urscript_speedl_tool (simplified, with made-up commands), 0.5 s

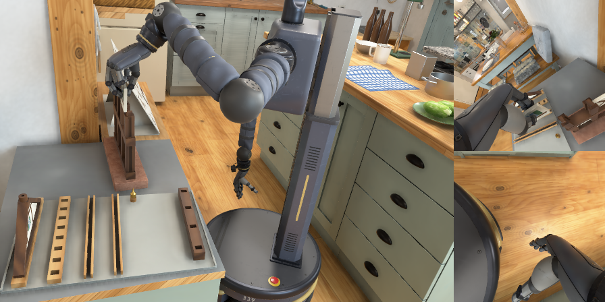R 235 1125 1623, 60 74 -31, -61 67 44, 96, tips 15 -12 123, 21 106 124, 4 106 125, -13 107 122, -28 104 102. L -227 387 971, 0 100 0, 93 0 36, 4, tips 15 -36 124, 24 -54 125, 6 -55 125, -10 -42 56, -22 -41 51. Base. Camera 1413, 6 48 88, 99 -12 0

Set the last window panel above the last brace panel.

right: speedl(in_tool([0.000, 0.000, 0.000, 0.00, 0.00, 0.00]), a=5)
right: rq_move(0)
right: set_thumb([0.000, 0.000, 0.000])
right: set_index([0.000, 0.000, 0.000])
right: set_middle([0.000, 0.000, 0.000])
right: set_ring([0.000, 0.000, 0.000])
right: set_little([0.000, 0.000, 0.000])
left: speedl(in_tool([0.149, 0.036, 0.024, -0.01, 0.00, -0.03]), a=5)
left: rq_move(255)
left: set_thumb([0.000, 0.000, 0.000])
left: set_index([0.000, 0.000, 0.000])
left: set_middle([0.000, 0.000, 0.000])
left: set_ring([0.000, 0.000, 0.000])
left: set_little([0.000, 0.000, 0.000])
set_base([0.000, 0.000, 0.000])
